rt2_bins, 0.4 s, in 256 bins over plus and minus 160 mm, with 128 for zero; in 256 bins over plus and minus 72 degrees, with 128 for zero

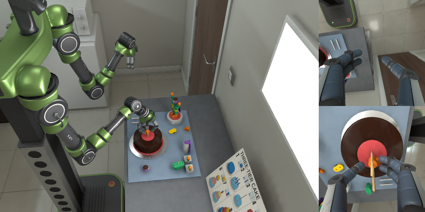R 456 51 118, -1 1 -100, -100 0 1, 32, tips 0 -25 146, 12 24 147, -12 24 147. L 388 477 274, 0 0 -100, 22 97 0, 45, tips 0 31 146, 12 -30 147, -12 -31 147. Base. Camera 435 -959 1370, 6 69 -72, 100 -9 0

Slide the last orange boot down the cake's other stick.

0 129 126 177 128 128 123 190 128 128 128 128 128 128 128 128 128 161 91 126 128 128 119 180 128 125 128 128 131 128 128 131 128 128 128 128
